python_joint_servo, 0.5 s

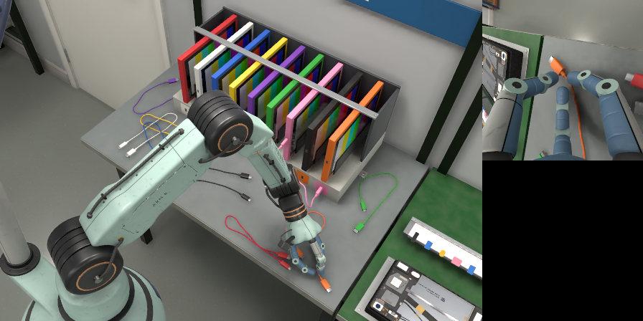R joints 19 49 102 113 -50 151, 375 -335 29, -27 -68 -68, 26 63 -73, 14, tips 0 -15 147, 13 8 147, -13 7 147. Torso joints 281. Base. Camera -185 -526 1205, 48 38 -79, 61 -79 -1
arm.servo_j([0.329, 0.850, 1.783, 1.977, -0.873, 2.641])
arm.gripper.move(0.014)
arm.move_thumb(0.000, -0.015, 0.147)
arm.move_index(0.013, 0.008, 0.147)
arm.move_middle(-0.013, 0.007, 0.147)
torso.move(0.281)
base.move(0.000, 0.000, 0.000)

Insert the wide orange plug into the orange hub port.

arm.servo_j([0.355, 0.860, 1.767, 1.982, -0.872, 2.630])
